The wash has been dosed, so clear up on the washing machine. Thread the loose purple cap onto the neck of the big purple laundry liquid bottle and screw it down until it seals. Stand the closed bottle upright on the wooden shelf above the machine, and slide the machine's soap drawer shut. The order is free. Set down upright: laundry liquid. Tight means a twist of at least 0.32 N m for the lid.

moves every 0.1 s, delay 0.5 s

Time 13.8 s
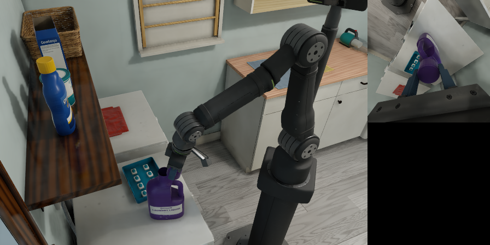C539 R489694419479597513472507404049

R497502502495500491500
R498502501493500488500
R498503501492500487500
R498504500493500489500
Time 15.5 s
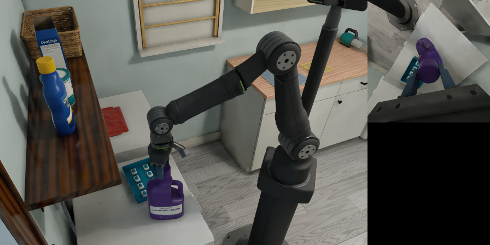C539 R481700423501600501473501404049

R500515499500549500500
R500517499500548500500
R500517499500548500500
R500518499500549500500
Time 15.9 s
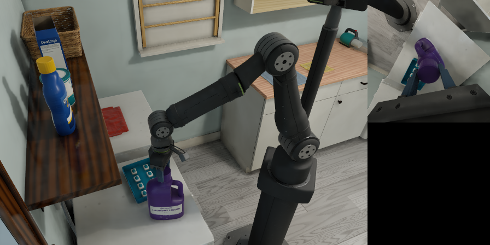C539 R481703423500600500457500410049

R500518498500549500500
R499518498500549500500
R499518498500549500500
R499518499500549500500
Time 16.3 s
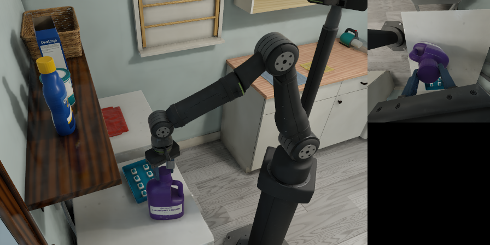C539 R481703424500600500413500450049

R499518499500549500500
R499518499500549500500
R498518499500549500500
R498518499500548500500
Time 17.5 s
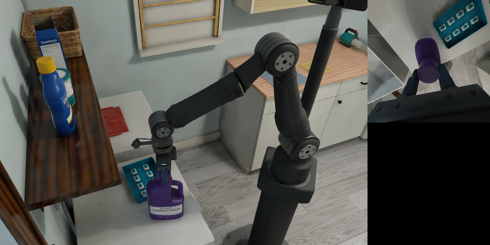C539 R481703423500600500498500600049

R499518501500549500500
R499518501501549499500
R499519501501548499500
R499519501500543500500
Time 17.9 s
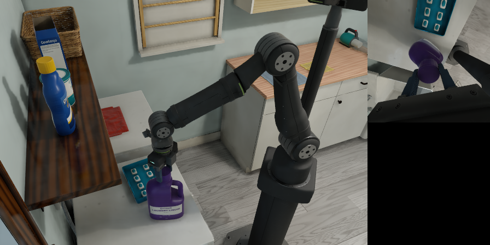C539 R481704423500600500569500572049

R499518501500535500500
R500518501500529499500
R500518501500527499500
R501518501501521499500
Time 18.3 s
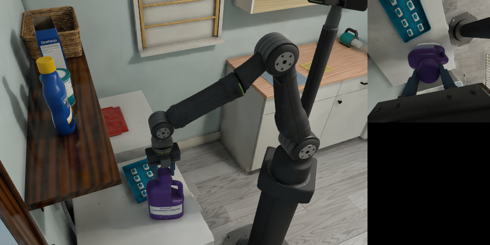C539 R481704423500600500599500512049

R502518501501512499500
R502518501
R502518501500502499500
hold
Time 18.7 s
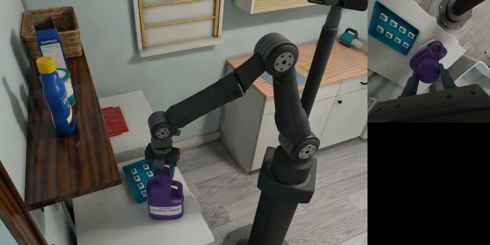C539 R481704423500600500594500466049

hold
R502519501
R502521501500502499500
R502522501500506499500
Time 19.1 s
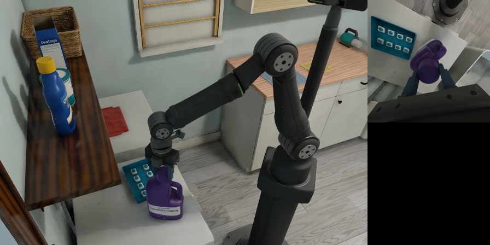C539 R480704423499600500588500453049

R502522501500512499500
R502515501500513499500
R502505501501508499525
R502500501
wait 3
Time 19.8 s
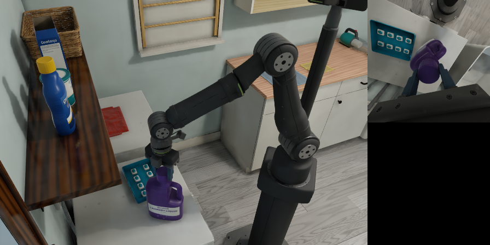C539 R480704423500600500583500445049

hold
hold
R500499500500493500500
R500499500500482500500
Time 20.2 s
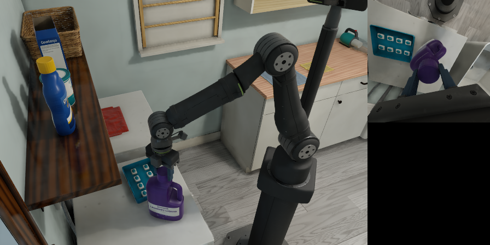C539 R481704423500600500582500443061

R500500500500468500500
R500500500499456500500
R500500500499449500500
R500500500500447500500
R500500500500447500500
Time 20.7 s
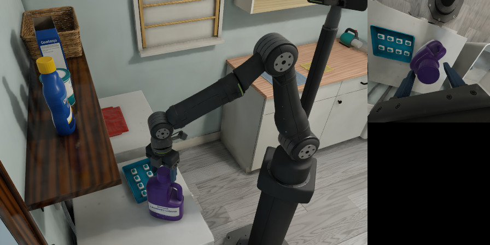C539 R481704423500600501584500445074

R500500500500447499500
R500500500500448499500
R500500500500447500500
R500500500500446500500
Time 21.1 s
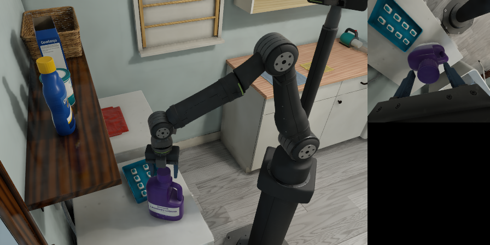C539 R481704423500600500600500501074

R500500500500447500500
R499500500499460501500
R499500500499479504500
R499501500498492508500
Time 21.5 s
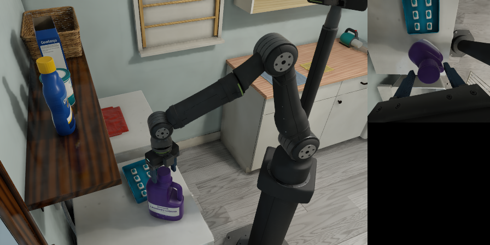C539 R481704423501600500565499576074

R498501499498495512500
R497500499497494514500
R497500499497493516500
R498500500497493517500
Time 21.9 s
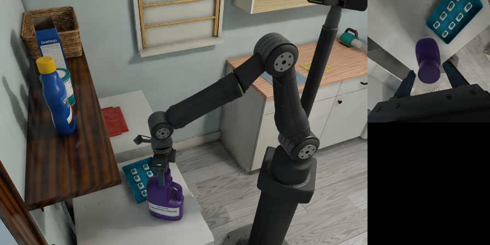C539 R481704423500600500509500600074

R498500499498493518500
R497500499498494518500
R497500499498494518500
R497500500498495518500
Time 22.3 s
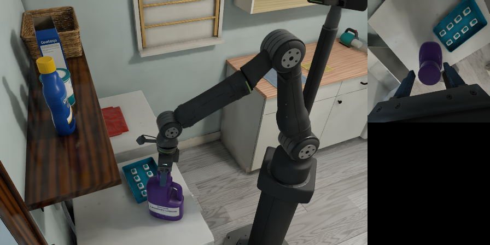C539 R480704423485599496498503600074

R498500500498496519500
R498500499498497519500
R498500499497497519500
R497499499497498518500
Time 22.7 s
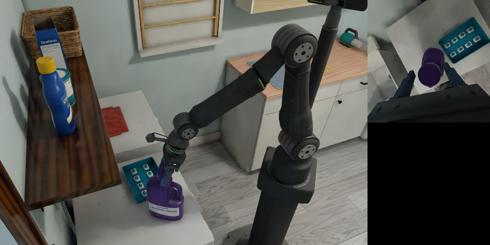C539 R479704423461592490487505599074

R498499501497499519500
R499499500497499517500
R499500500497499515500
R499500499498499512500
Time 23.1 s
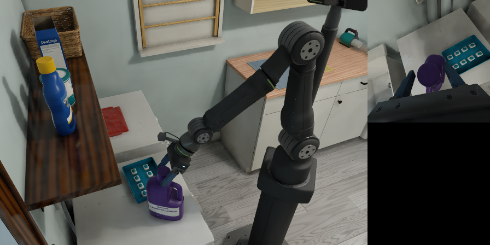C539 R478704422439578485480503598074

R499499500499499508500
R500499500500500505500
R500500500500500502500
hold
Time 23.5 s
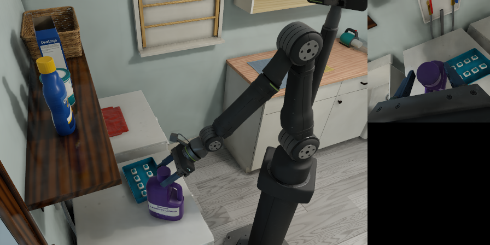C539 R477704422422559481477501597074

hold
R500500500500500500460
R500500500500500500460
R500500500500500500460
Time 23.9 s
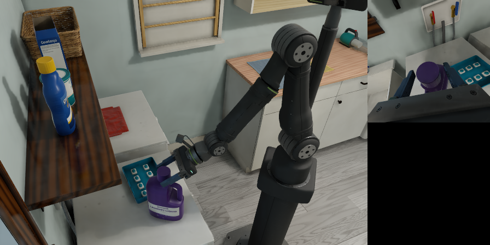C539 R477704422415548479476500597074

hold
R500500500500500500460
R500500500500500500490
R500500500500500500490
R500495500500500500490
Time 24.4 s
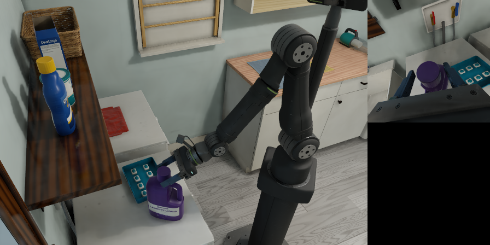C539 R477704422415548479476500597074

R500486500
R499470499
R498453499
R499439498
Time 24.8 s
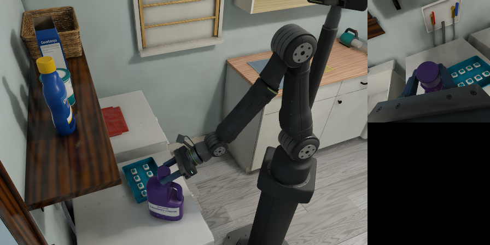C539 R477704422415548479476500597049

R500435497
R499435495499499501500
R497438493
R496438493500499502500
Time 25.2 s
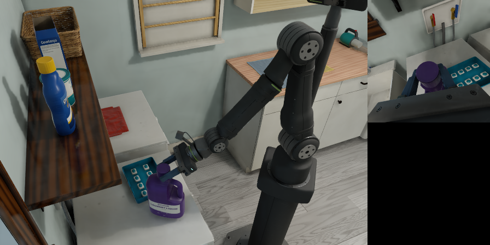C539 R476695422415549479476500597049

R496438493500498502500
R496438493
R496440493
R496439493500499501500
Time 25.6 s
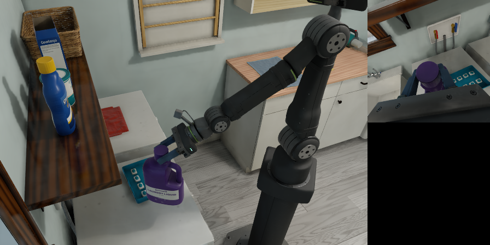C539 R476673421416549478475500597049

R497438493
R497439494499499501500
R497438494499499502500
R497439494
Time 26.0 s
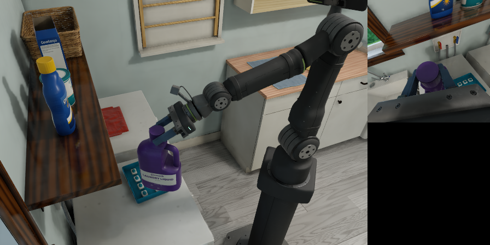C539 R474650417416549477473500596049

R497437494500499502500
R494439494
R491439492500498501500
R483442488
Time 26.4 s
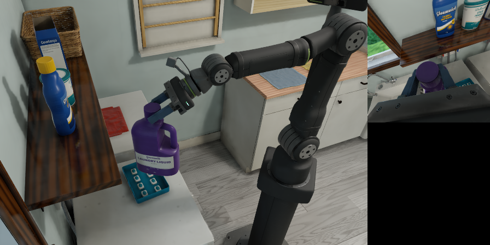C539 R472626415416549475472501596049

R475446485
R465458481499499502500
R457467478499498503500
R451480476
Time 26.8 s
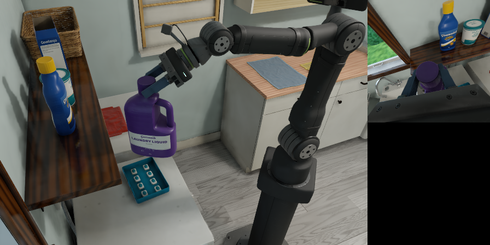C539 R470603412417549475471500596049

R451489477499499502500
R451496477
R453500478499499501500
R459501481
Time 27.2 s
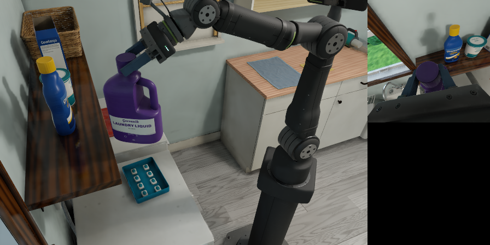C539 R458585405418550473469500595049

R466503484500499502500
R478505490
R489505495
R498503499
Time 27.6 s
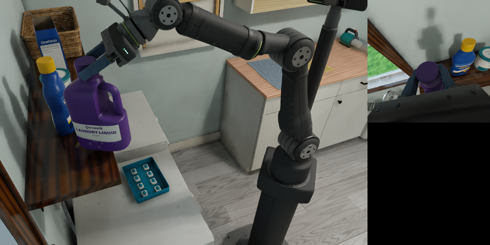C539 R435584394418549471467500595049

R502499500
hold
hold
hold
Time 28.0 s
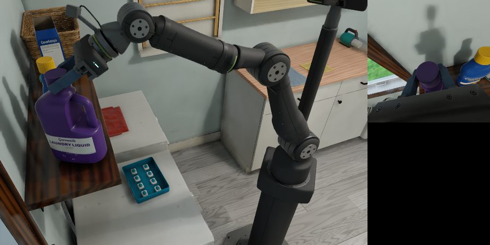C539 R424588389417548471466500594049

hold
hold
R502494501
R502494501499500501500
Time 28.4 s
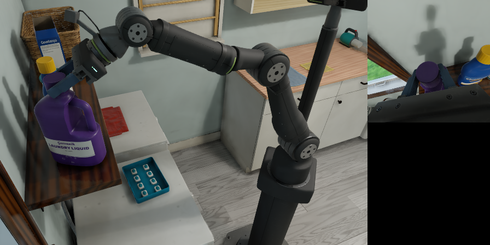C539 R423589389418549471466500594049

hold
R502496501
R502496501500500501500
hold
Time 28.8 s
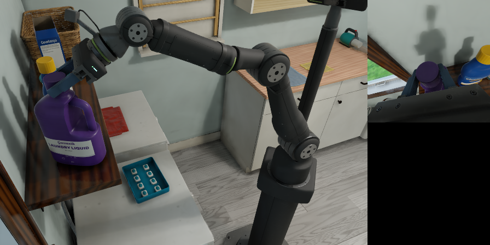C539 R423589389418548471466500594049

R502498501
R502501501
R502502501
R501502500
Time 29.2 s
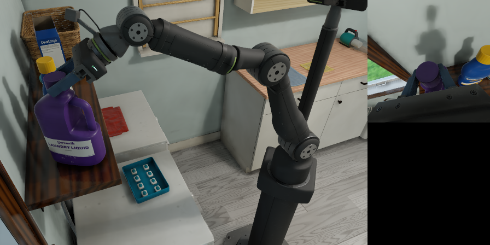C539 R424589389417548470466501594049

R502501500
R502502500
R502502501
R501505500
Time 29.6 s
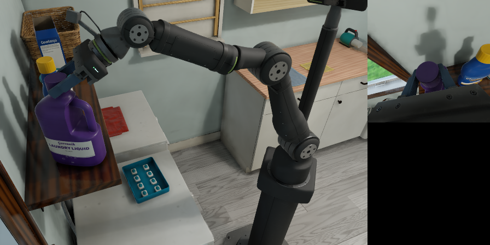C539 R424591389417548470466500594049

R501497500
hold
hold
hold
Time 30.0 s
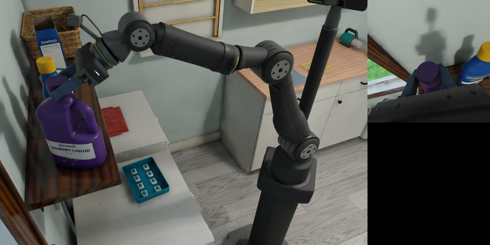C539 R424591389417547470467500594049

R501496500500500501500
hold
hold
R502496501
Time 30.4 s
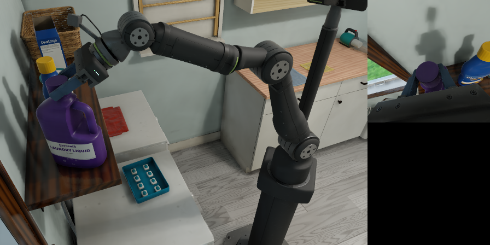C539 R424592389417548470467500594049

hold
hold
hold
hold
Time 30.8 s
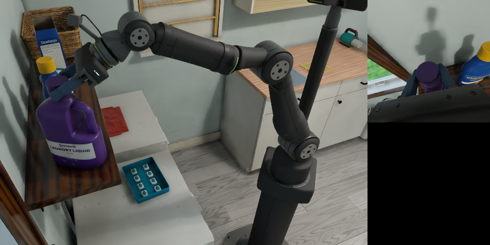C539 R424592389417548470467500594049

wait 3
R502496501500500501524
R501500500500500500500
hold
hold
R500502500
hold
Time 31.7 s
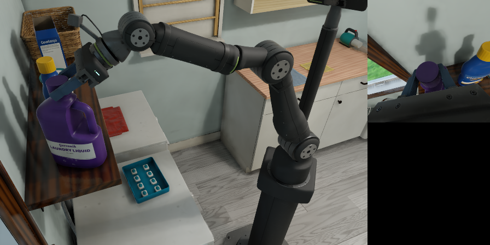C539 R424592389417548470467500594049

hold
R503500501
R509497504
R521493508
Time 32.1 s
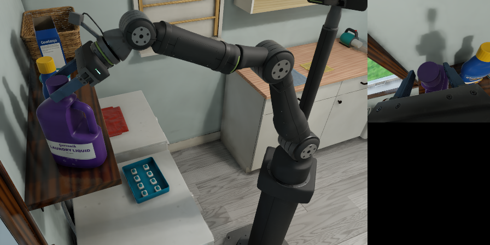C539 R424591389417547470467500594073

R532491512
R541490514
R545492516
R545493516
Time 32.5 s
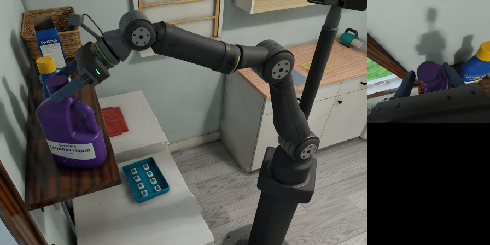C539 R426591390417547470467500594073

R537496514
R528498510
R520499507
R511500504
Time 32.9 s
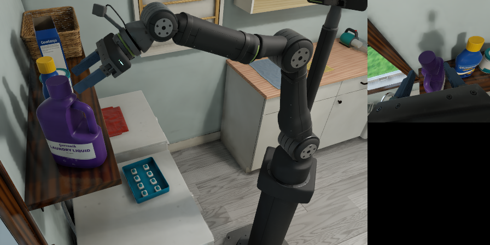C539 R442587395417547470467500594073

hold
hold
R500500500
hold
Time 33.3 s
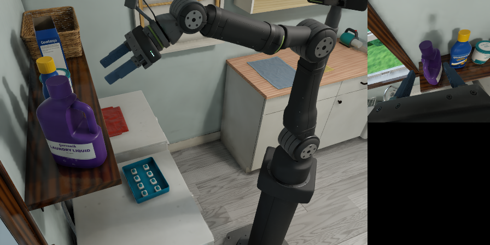C539 R454585400417547470467500594073

hold
R499500499
hold
hold
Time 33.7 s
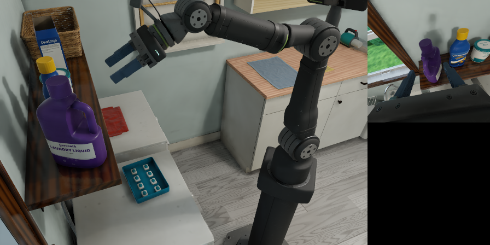C539 R456585401417547470467500594073

hold
hold
hold
hold
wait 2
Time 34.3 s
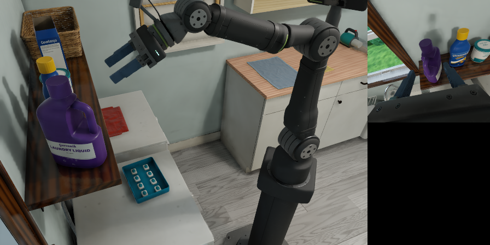C539 R455585400417548470467500594073

hold
hold
hold
hold
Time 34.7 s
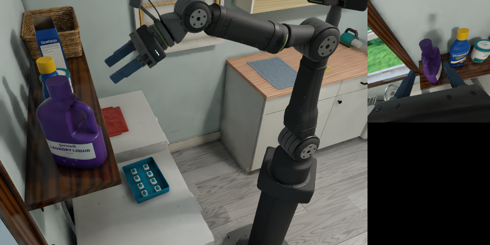C539 R455585400417548470467500594073

hold
hold
hold
hold
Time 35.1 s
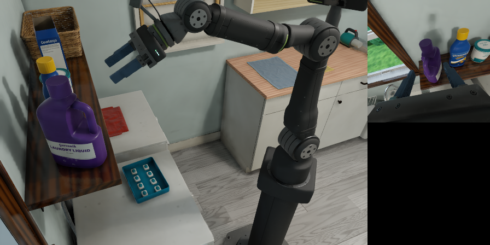C539 R455585400417548470467500594073

done
